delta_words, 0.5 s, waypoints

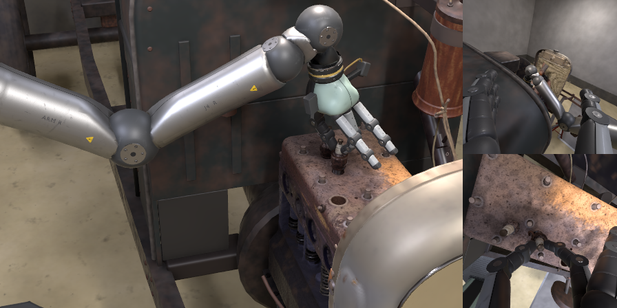R 184 672 1094, 21 98 5, 67 -10 -74, 9, tips 0 -14 145, 23 102 130, 0 12 146, -23 102 130. L -155 298 1313, 73 11 -68, -66 -16 -73, 126, tips 0 76 145, 23 -74 147, 0 -74 147, -23 -74 147. Camera 782, -1 53 85, 100 1 0

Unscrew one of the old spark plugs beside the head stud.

R up 1 tipnear 6 ccw 28 tipright 1 close 9t500521489i500487510m500468481r500486510 L right 0
